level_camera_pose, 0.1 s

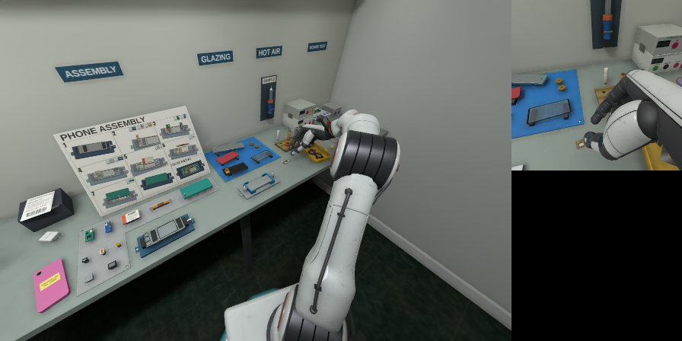R 187 511 756, -57 82 -6, -11 0 99, 6, tips 22 47 176, 23 86 178, 9 62 105, -14 57 94, -30 55 84. Camera 581, 0 65 76, 100 0 0
R547628439443582494489500599006t500500500i500500500m500500500r500500500l500500500

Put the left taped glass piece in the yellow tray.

R534628435443582490484501599006l500501500
